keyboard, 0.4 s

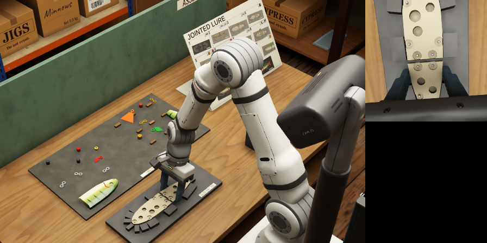R -33 1277 1134, -14 98 -16, -73 0 68, 53. Base. Camera 1312, 0 66 75, 100 0 0

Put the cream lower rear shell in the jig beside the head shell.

> z15
